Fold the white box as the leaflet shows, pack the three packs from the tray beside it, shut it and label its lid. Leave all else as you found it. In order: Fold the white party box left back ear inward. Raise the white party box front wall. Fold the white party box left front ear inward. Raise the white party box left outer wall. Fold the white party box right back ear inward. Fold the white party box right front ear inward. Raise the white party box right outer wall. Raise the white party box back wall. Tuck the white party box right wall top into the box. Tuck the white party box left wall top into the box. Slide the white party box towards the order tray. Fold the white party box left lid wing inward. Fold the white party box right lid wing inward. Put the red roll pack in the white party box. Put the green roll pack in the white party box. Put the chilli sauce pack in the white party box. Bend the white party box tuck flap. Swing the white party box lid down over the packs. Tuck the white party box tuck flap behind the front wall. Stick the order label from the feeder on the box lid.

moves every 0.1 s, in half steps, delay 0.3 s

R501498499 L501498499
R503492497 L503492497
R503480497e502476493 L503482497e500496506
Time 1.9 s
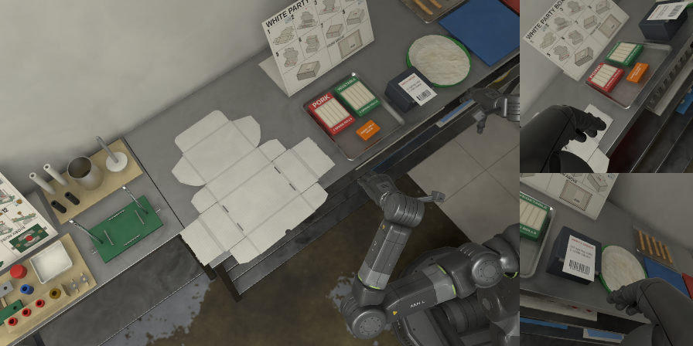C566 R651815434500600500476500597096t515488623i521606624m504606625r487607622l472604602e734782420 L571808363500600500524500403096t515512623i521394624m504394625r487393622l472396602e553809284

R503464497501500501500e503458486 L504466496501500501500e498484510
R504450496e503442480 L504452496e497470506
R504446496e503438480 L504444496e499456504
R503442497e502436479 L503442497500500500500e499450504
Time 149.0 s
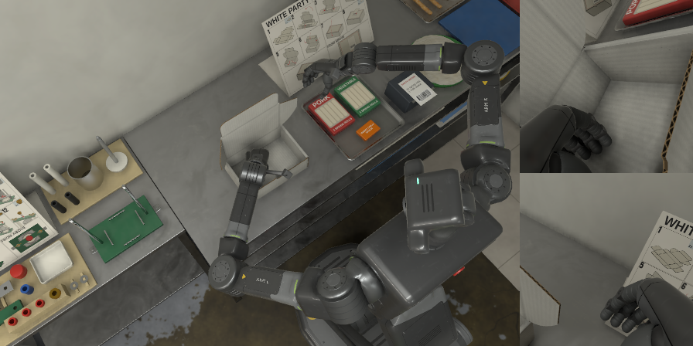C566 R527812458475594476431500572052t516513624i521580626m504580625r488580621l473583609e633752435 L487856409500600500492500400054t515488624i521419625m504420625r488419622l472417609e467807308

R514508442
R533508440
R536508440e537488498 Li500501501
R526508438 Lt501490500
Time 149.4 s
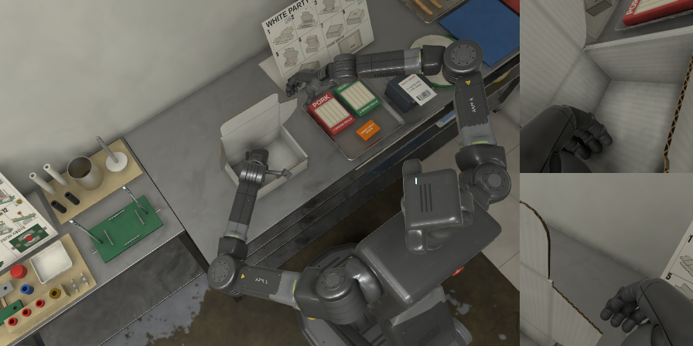C566 R518815449476594476431500572052t516513624i521580626m504580625r488580621l473583609e623750435 L486856409500600500492500400054t515488624i521419625m504420625r488419622l472417609e467807309

R512508432 Li500502500
R495508429
R476506432i501497499 Lt501490499
R456502443i502497499 Lt501489499
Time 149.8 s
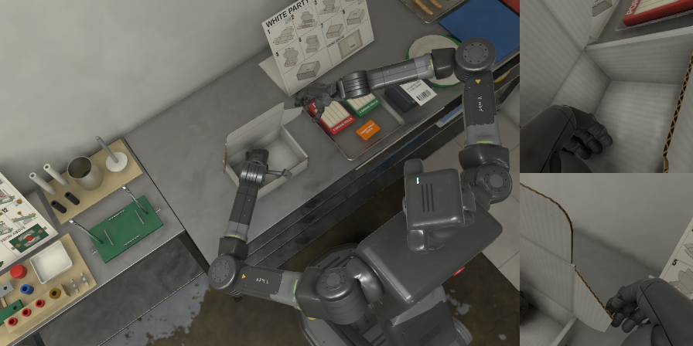C566 R523816438475594477431500573053t516513624i520582626m504580625r488580621l473583609e628749435 L486856409500600501492501400053t515488625i521419626m504420626r488419622l472417609e467807308

R445498455i502497499e442494498
R455498471i502497500 Li499502500m499498501
R477498491i501497500
R514498520i501499501 Lt501489499
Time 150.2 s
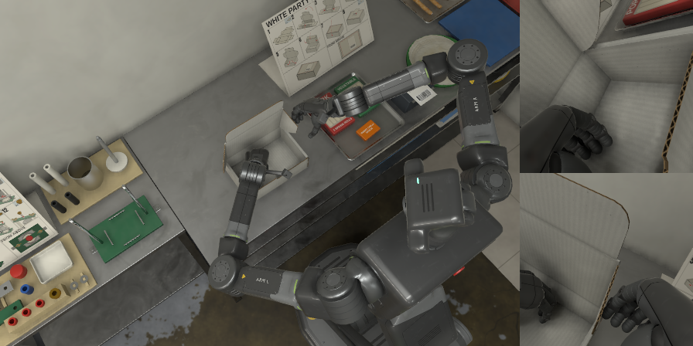C566 R519817425475594476431500573052t516513624i520581625m504580625r488580621l473583609e623750435 L487856409500600500492500400053t515488624i521419625m504420625r488419622l472417609e467807308

R542496546 Lt501489499
R547496571 Li500502500m500499501
R537496581i500501500e545492498 Lt501488499
R519498557i499502500e523492498 Lm500500501
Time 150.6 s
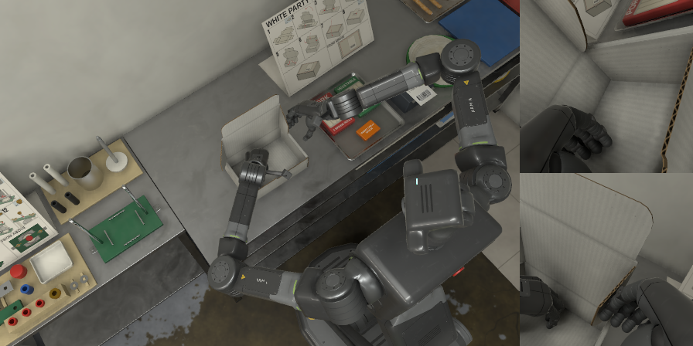C566 R518816427476594476431500572051t516513624i522578625m504580625r488580621l473583609e622749435 L487856409500600501492501400053t515487624i520420625m504419625r488419622l472417609e467807308

Re510496499 Lt502488499
hold
R496500501
Li501502500
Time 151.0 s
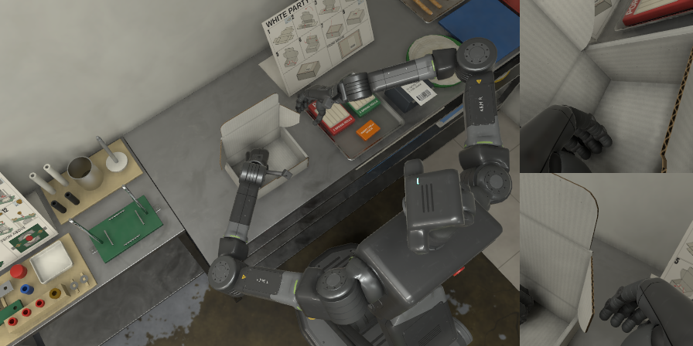C566 R524816437475594476431500572051t516513624i521579625m504580625r488580621l473583609e628748435 L487856409500600501492501400051t515486624i521420625m504419625r488419622l472417609e467807308

L499500501500500500500t501495500
R499500501 Li501501500
Lt500502501
Lt499507501i500499500m500498500
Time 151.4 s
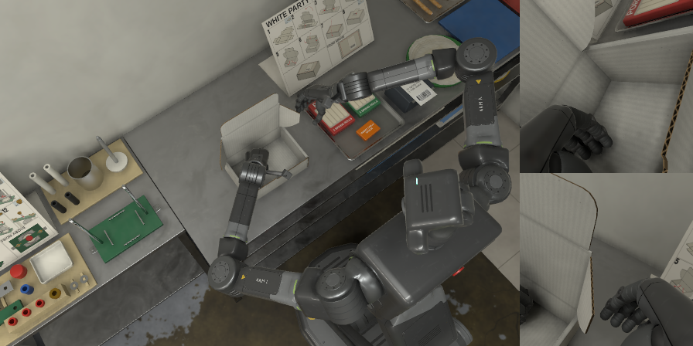C566 R524816438476594476431500572052t516513624i521580626m504580625r488580621l473583609e628748435 L487856409500600501492501400045t516480624i521421625m504420625r488419622l472417609e467807308

Lt499509501i499498500
Lt499510501
L501498499t499510500
Lt499509500m500501500
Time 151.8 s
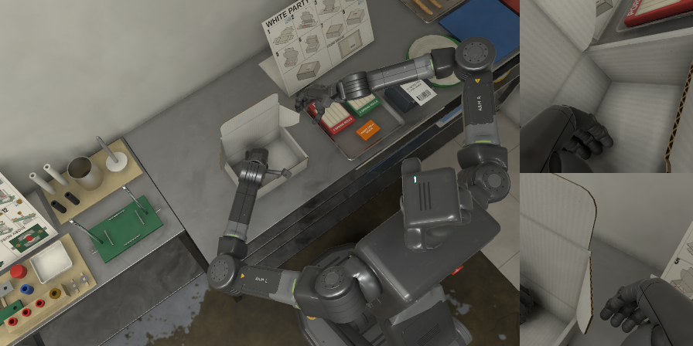C566 R523816438476594476431501572052t516513624i521580626m504580625r488580621l473583609e628748435 L486856410500600501492501400045t516480624i521421625m504419626r488419622l472417609e467807308

L500498497t499507500
hold
R516498502501494499500t499496500i500505500m500504500r499505500l500504500 Lt500504500i500495500m500495500r500495500l500495500
R552498513504480496500t499490500i500510500m500510500r499510500l500509499 Li500494500m500493500r500494500l500494500
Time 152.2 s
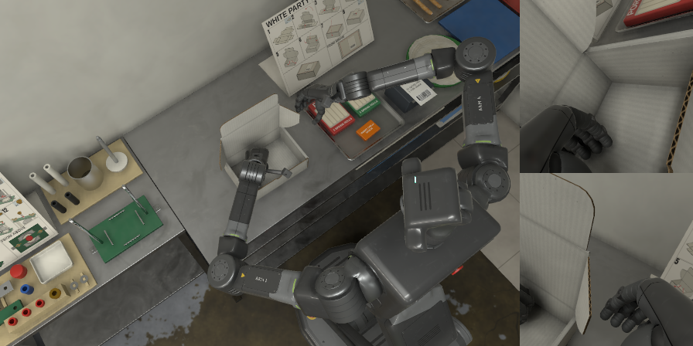C566 R523816438476594476431501572052t516513624i521580626m504580625r488580621l473583609e628748435 L486856410500600501492501400054t515489624i521420625m504419626r488419622l472417609e467807309

R576498524509468494500t500485500i500515500m500515500r500515500l500512497 L500500497m500495500
R573502527511462495500t500483500i500517500m500517500r500513500l500512495 L501504496t501500500m500497500
R553508523513460496500t500483498i500517498m500517499r500517500l499514494 L503494492497498500500
R528514520513460496500t500488498m500513499r500514499l499511495 L503466486497496500500t501500500
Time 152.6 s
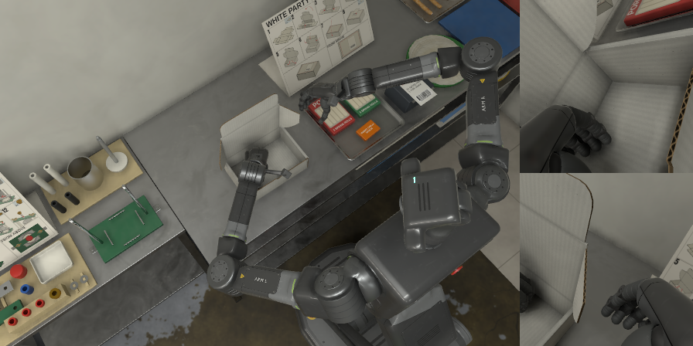C566 R532816441481595476423500563071t515504625i521590626m504590625r487590622l473592608e637748434 L486856409500600501492501400063t515493624i521415625m504414625r488414622l472411609e467807308

R511518517513460499500t500493498i500505498r500509499 L505430482500494500500
R505520517514460500500 L509400475500492500500m500501500
R505520517514460500500 L512394463500492500500
R507520516514460500500 L502400453501488499500
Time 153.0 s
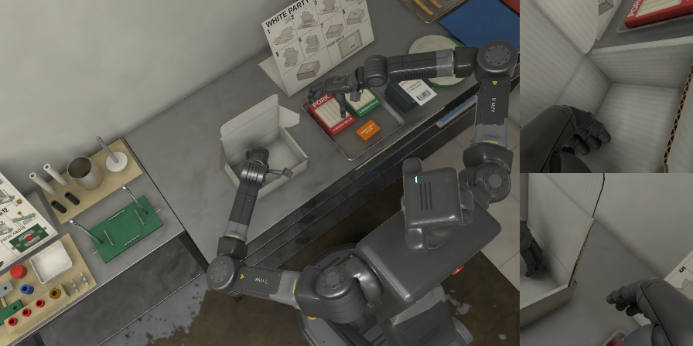C566 R539819445489597480408498539096t515487623i521605624m504608625r487608621l472605602e642753434 L487850407500600500495500400064t515493624i521414625m504413626r488414621l472411609e465805307

R507520516514460500500 L483422439500484494500
R507520516513460502500e487524504 L457446422500480492500
R505520514511460500500e484524504 L438468410499478490500
R505518514514460500500 L429476404500476489500
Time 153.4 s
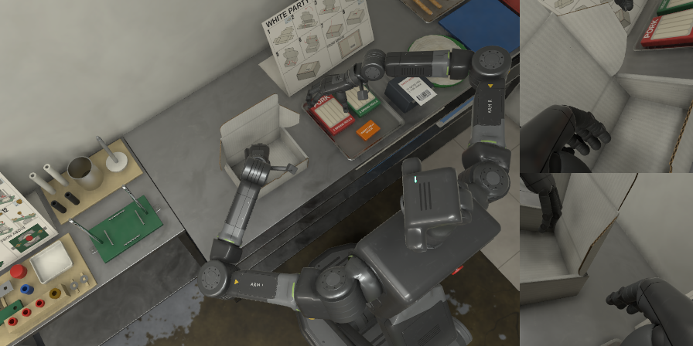C566 R541823449493599486401495515096t515486622i521604625m504608625r487608621l472605602e641758435 L488832400501600501502501400064t515493624i521414625m504414626r488414621l472411609e462800304

R507522516514460500500 L425478408502478487500e489454388
R507518518514460500500 L415470427503484483500
R508520517514460500500 L407466448506490477500
R508520517514460500500 L393462467509496472500
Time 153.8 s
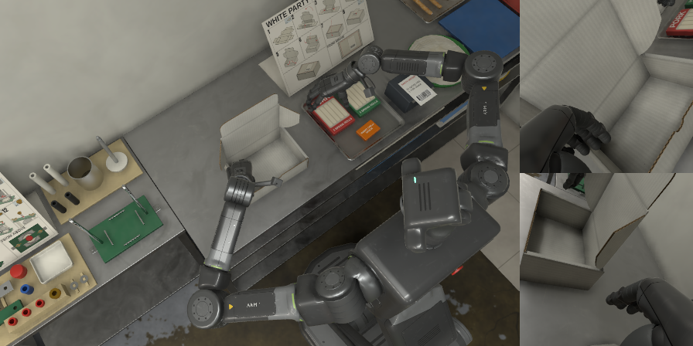C566 R542827453496600493401495487096t515486622i521604625m504608625r487608621l472605602e639763435 L475825382508600502518501402064t515493624i521414625m504414626r488414621l472411609e457794285

R508522517514460500500 L396462479512498472500
R508522517511462500500 L418468487509500477500
R512534519511466500500e472516502 L446478491506500486500
R521560522508478500500 L479488495504500493500
